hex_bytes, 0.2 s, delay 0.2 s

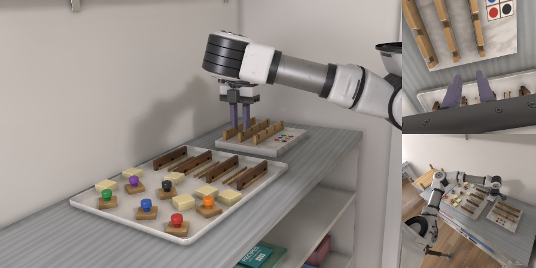R 98 347 1211, 0 100 0, 81 0 -58, 27. Base. Camera 435, -2 29 96, 100 6 0

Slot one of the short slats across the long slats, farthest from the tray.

5B8762824801809803C0F800800800
